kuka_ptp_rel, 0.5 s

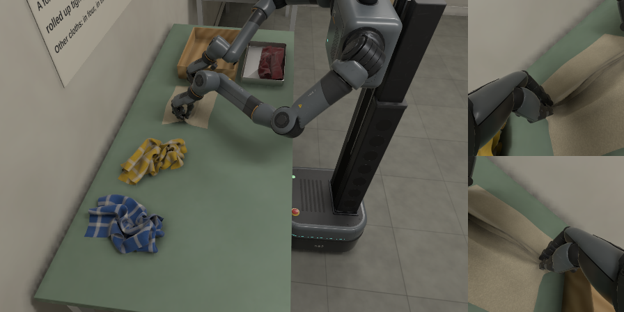R joints 62 49 -88 91 33 -53 86, 657 -135 28, 0 0 -100, 100 -8 0, 0, tips 16 40 125, 24 53 126, 6 52 125, -14 42 56. L joints 38 22 -45 79 16 -64 47, 675 76 29, 1 0 -100, -100 7 -1, 0, tips 16 -36 124, 24 -51 125, 6 -53 125, -14 -43 56. Torso joints 668. Base. Camera 391 1151 963, 5 -68 -73, -100 -8 1

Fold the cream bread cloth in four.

R: PTP_REL {A1 0.94, A2 1.32, A3 0.90, A4 2.06, A5 1.42, A6 -1.41, A7 -0.87}
R: SET_index({index_x 0.0, index_y -1.0, index_z -0.8})
L: PTP_REL {A1 0.49, A2 0.61, A3 0.96, A4 2.13, A5 0.83, A6 -2.28, A7 -0.56}
